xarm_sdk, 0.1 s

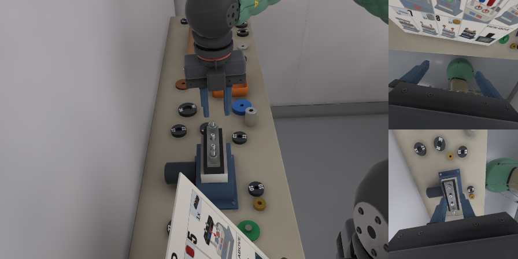R 744 -126 198, -1 1 -100, -98 -21 1, 32. L 553 264 233, 0 0 -100, 0 -100 0, 110. Camera 666 401 633, 18 -72 -67, -98 -17 -8
right.set_servo_cartesian([743.6, -126.1, 197.8, 179.6, 0.4, -78.0])
right.set_gripper_position(245)
left.set_servo_cartesian([552.7, 263.7, 233.1, -179.9, 0.1, 0.1])
left.set_gripper_position(850)

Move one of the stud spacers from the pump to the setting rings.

right.set_servo_cartesian([756.0, -136.3, 168.3, 180.0, 0.2, -81.0])
left.set_servo_cartesian([553.0, 263.5, 233.1, -179.9, 0.1, 0.0])
